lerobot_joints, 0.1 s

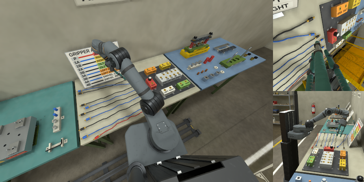R joints -8 -23 50 56 -64 122 -45, 576 116 146, -16 -52 -84, 61 -72 33, 45. Torso joints 741. Base. Head -13 55. Camera 11 154 714, 56 -13 -82, -22 -98 0
{"j1.pos": -8.1, "j2.pos": -23.2, "j3.pos": 50.0, "j4.pos": 56.3, "j5.pos": -63.8, "j6.pos": 122.4, "j7.pos": -45.0, "grip.pos": 35, "t1.pos": 741.3, "forward.pos": 0.0, "left.pos": 0.0, "turn_left.pos": 0.0, "pan.pos": -12.6, "tilt.pos": 55.0}

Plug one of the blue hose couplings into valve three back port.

{"j1.pos": -12.7, "j2.pos": -20.4, "j3.pos": 56.9, "j4.pos": 53.3, "j5.pos": -69.5, "j6.pos": 122.9, "j7.pos": -49.6, "grip.pos": 19, "t1.pos": 741.3, "forward.pos": 0.1, "left.pos": 0.2, "turn_left.pos": 0.0, "pan.pos": -12.6, "tilt.pos": 55.0}
